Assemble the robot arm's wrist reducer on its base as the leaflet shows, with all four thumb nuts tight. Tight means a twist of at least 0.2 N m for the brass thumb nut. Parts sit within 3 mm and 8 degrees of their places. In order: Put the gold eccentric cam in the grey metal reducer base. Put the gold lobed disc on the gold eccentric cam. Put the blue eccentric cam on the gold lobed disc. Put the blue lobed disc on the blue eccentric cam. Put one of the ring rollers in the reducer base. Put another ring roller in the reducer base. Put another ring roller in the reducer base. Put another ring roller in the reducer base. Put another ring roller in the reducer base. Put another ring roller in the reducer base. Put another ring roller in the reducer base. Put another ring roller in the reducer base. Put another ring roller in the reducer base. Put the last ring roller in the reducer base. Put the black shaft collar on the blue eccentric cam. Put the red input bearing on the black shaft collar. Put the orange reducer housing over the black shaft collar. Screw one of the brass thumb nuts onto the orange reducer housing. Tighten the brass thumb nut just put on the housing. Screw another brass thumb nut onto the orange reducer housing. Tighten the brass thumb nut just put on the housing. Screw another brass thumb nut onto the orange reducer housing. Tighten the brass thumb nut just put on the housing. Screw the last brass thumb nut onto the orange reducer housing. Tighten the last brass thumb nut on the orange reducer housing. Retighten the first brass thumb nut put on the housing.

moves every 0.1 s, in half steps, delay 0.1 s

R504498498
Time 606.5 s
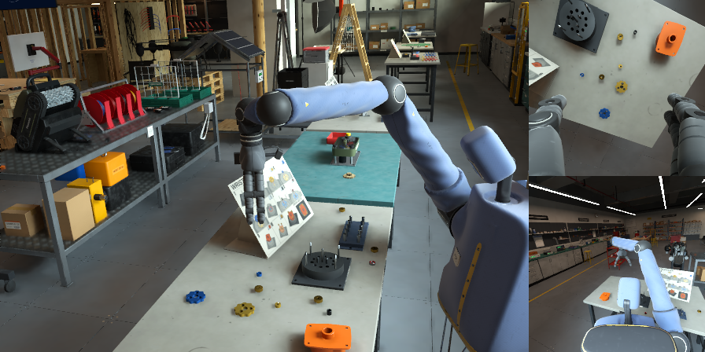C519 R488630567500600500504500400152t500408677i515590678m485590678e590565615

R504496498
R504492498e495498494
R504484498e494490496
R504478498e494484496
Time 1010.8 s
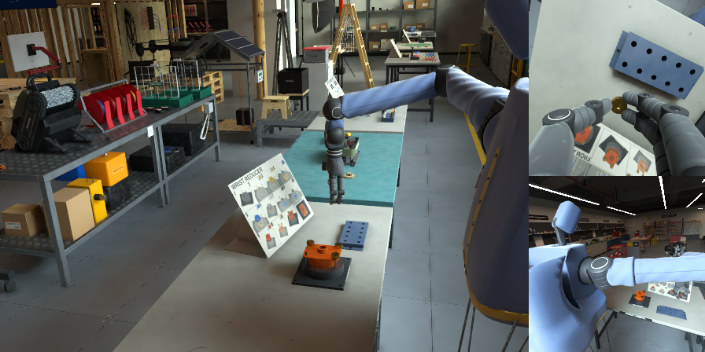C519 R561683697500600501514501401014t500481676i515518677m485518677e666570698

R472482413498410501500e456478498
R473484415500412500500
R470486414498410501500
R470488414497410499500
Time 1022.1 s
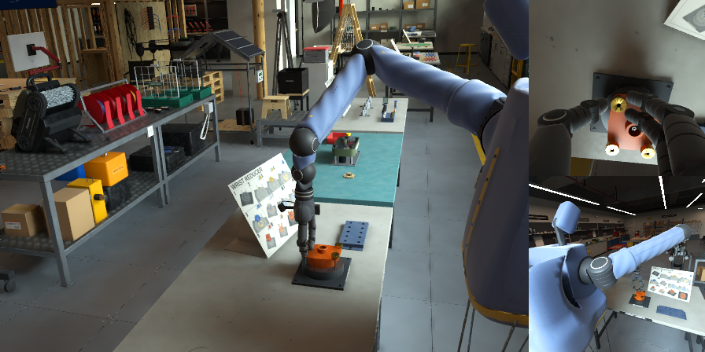C519 R526687606501600500514500599026t500475677i515524678m485524678e588543673

R501506497501432502500t500504500i500497501m500495500e515556526
R502504499500460500500t500511500i500489501m500494500
R502500499500484500500t500510500m500494499e507520510
Rt500499500i500494500m500494500
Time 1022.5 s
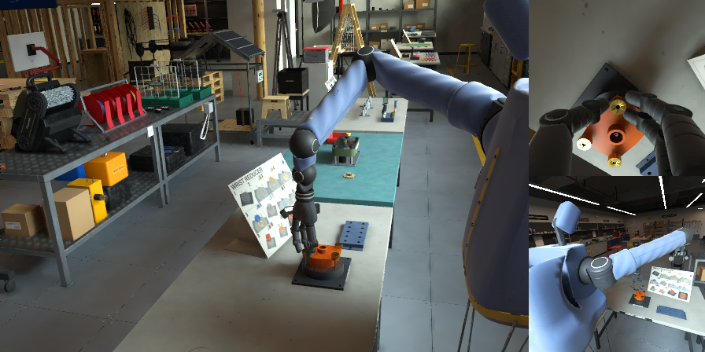C519 R526689606500600500466501594020t500478677i515521679m485520679e589549676

Rt500504498i500499499m500497499
Rt500507497i500496498m500494498
Rt500512496i500494497m500492497
R501496497500504500500t500512496i500493497m500492497
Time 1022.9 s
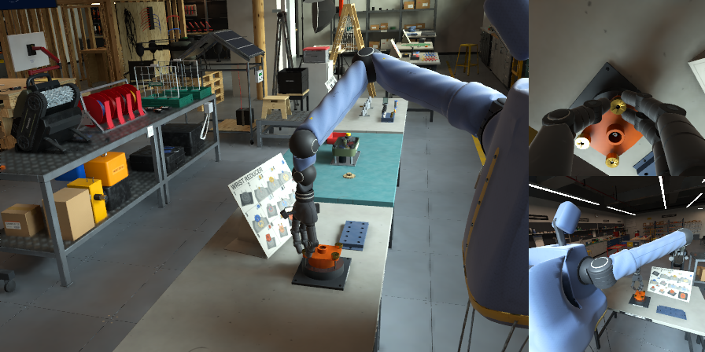C519 R526688606500600500464500593016t500479677i515516679m485519679e589550676

R501496497500528500500
R501496497500554500500
R501496497500574500500m500491497
R499496498500588500500e506516508
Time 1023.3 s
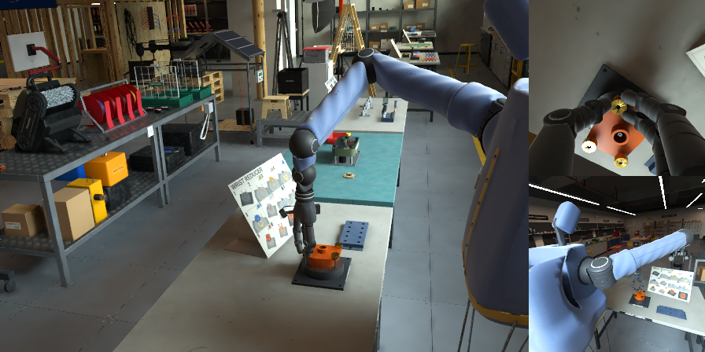C519 R526689605500600499478501597014t500481677i515516678m485518678e590551677

R499496498500594500500
R501496497503594501500
R501496497503594501500e503516505
R499496498500594500500
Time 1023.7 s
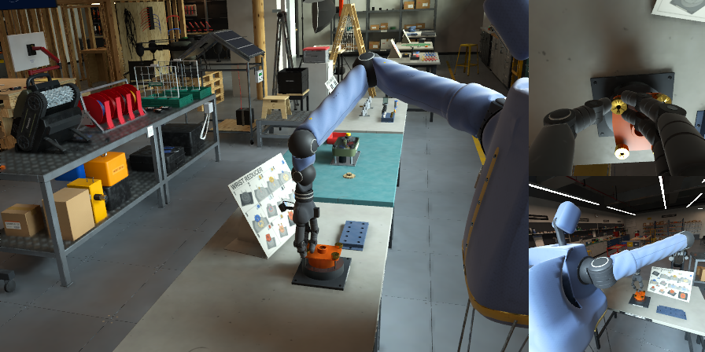C519 R526689606500600499541501591014t500481677i515516678m485518678e590554678

R499496498500594500500e505514506
R501496497500594500500
R501496497500592500500
R501496497500594500500e509516509
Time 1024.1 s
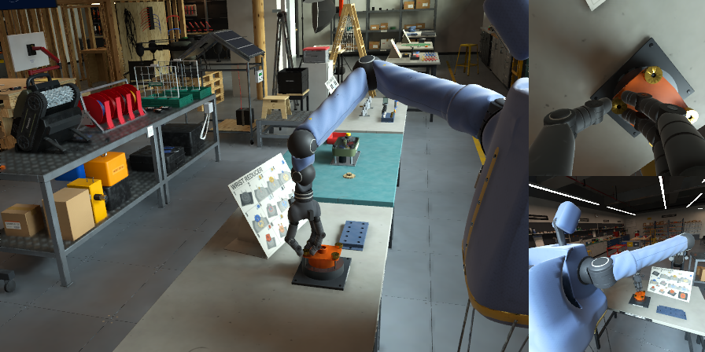C519 R526689606500600500590500543014t500481677i515516678m485518679e591557679

R501496497501594502500
R501496497501594502500e508514507
R501496497500594500500
R501496497500594500500e508514507
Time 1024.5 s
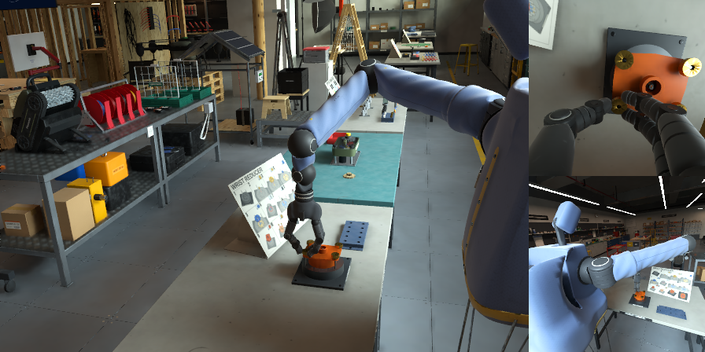C519 R526689607500600500594500467014t500481677i515516678m485518679e592560680

R501496497500594500500
R500494496500594500500e504512503
R500496496500594500500
R500496496501594502500
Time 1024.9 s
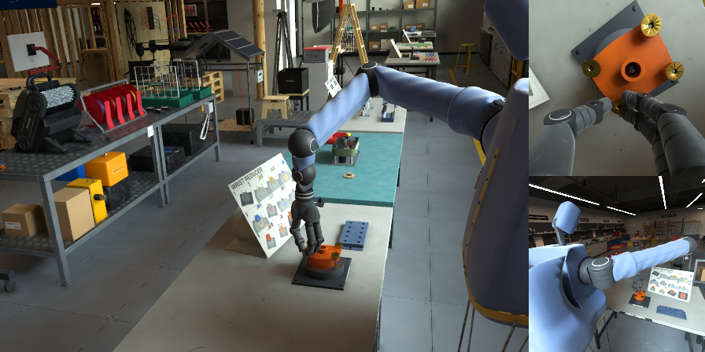C519 R526689607500600500551499414014t500481677i515516678m485518679e593563681

R500494496501594502500e508512507
R500496496500594500500
R500496496500594500500e504510503
R498494496500596500500
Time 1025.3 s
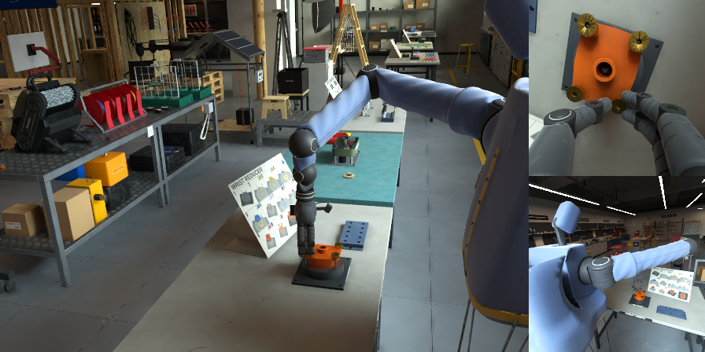C519 R527689607500600500484500401014t500481677i515516678m485518678e594565682

R498494496501596502500
R498496496501594502500e508512507
R498496496500594500500
R498494496500594500500
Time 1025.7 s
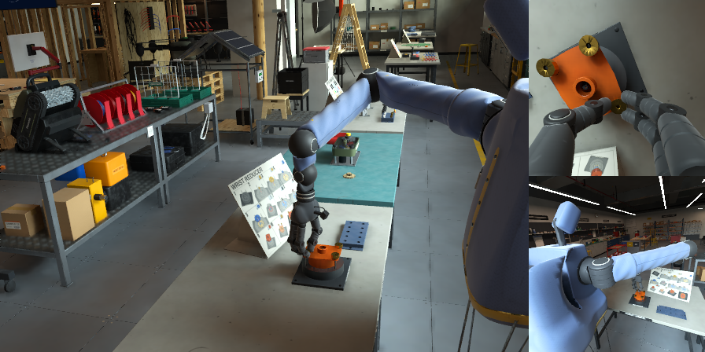C519 R527689606500600500424500436014t500481677i515516678m485518678e594568682

R498494496501594502500e507510505
R498496496501592502500e504500503
R498494496501582502500e499478498
R499494498500568500500t500508497i500496499m500494498e498478496
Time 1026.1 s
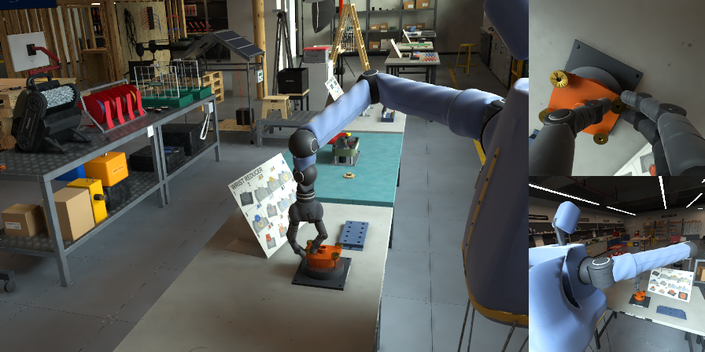C519 R527689606500600500400500490014t500480677i515515678m485518678e594569682

R499494498500542500500t500503499i500499499m500498499
R499496498500518500500t500499500i500501500m500501500
R500496500501504502500t500498500i500502500m500502500
Rt500497500i500504500m500503500
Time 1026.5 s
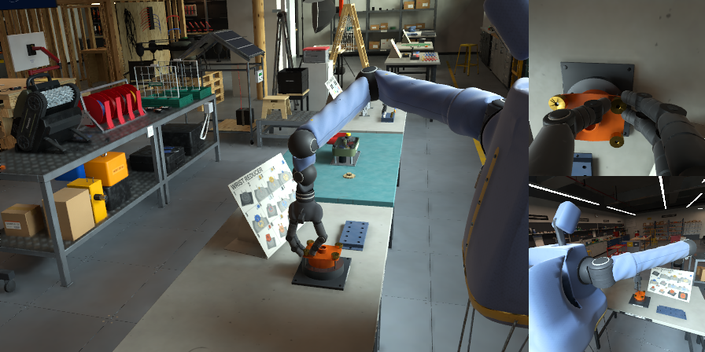C519 R527689606501600500405501532016t500479677i515516678m485518679e593567682

R501496497t500497500i500505500m500505500
R501496497500500500500t500496499i500507500
Rt500498499i500505500
hold
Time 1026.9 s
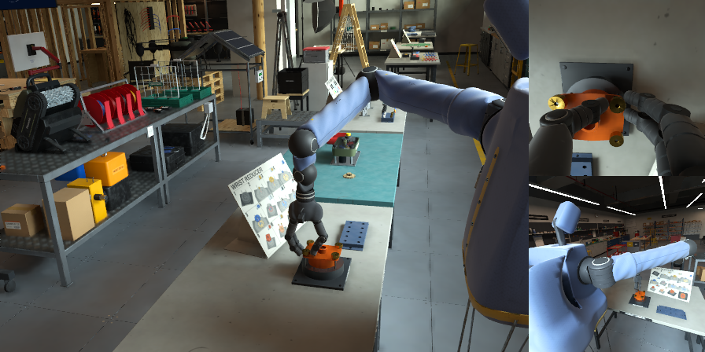C519 R527688606500600500405500533024t500475677i515521678m485523679e594567682

R503496496500492500500
R503494496500468500500
R501492497500442500500e502490499
R502490499500422500500e505484502
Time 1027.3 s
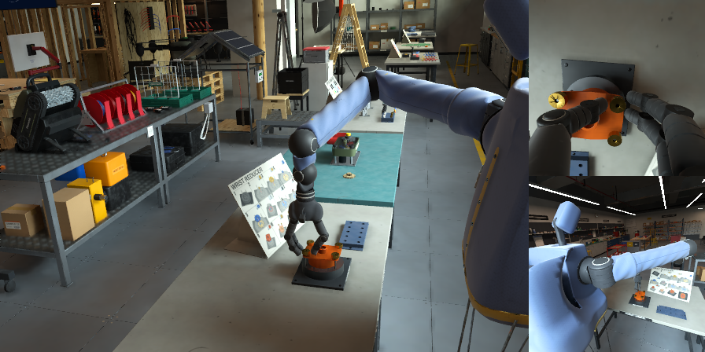C519 R527688606500600500403500523027t500474677i515524678m485524679e594566682

R502488499500410500500e505488502
R502490499500406500500e505490502
R502494499500406500500e501488497
R500496500502408499500
